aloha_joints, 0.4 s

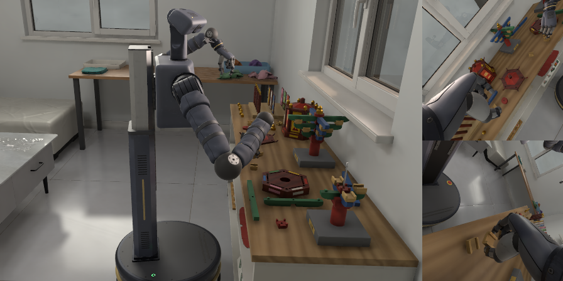R joints 25 49 -36 127 82 -76 -68, 371 -120 67, 30 14 -95, -43 90 -1, 15, tips 15 24 124, 16 66 125, 7 43 70, -10 40 62, -21 39 56. L joints 101 104 -66 121 115 -84 -11, 339 399 331, 0 0 -100, -83 56 0, 21, tips 15 -22 124, 15 -72 125, 7 -44 74, -10 -40 66, -22 -39 59. Torso joints 618. Base. Camera -74 -1596 694, 16 92 -35, 99 -16 3
[1.759, 1.812, -1.156, 2.116, 2.003, -1.468, -0.185, 0.22, 0.015, -0.022, 0.124, 0.015, -0.072, 0.125, 0.007, -0.044, 0.074, -0.010, -0.040, 0.066, -0.022, -0.039, 0.059, 0.438, 0.848, -0.632, 2.218, 1.432, -1.322, -1.180, 0.16, 0.015, 0.024, 0.124, 0.016, 0.066, 0.125, 0.007, 0.043, 0.070, -0.010, 0.040, 0.062, -0.021, 0.039, 0.056, 0.618, 0.000, 0.000, 0.000]

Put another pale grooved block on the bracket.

[1.758, 1.814, -1.159, 2.118, 2.002, -1.464, -0.187, 0.21, 0.015, -0.021, 0.124, 0.015, -0.072, 0.125, 0.007, -0.043, 0.073, -0.010, -0.040, 0.066, -0.021, -0.039, 0.059, 0.319, 1.100, -0.386, 2.187, 1.673, -1.274, -1.300, 0.00, 0.016, 0.036, 0.122, 0.017, 0.056, 0.123, 0.007, 0.043, 0.065, -0.010, 0.041, 0.057, -0.021, 0.040, 0.052, 0.620, 0.000, 0.000, 0.000]
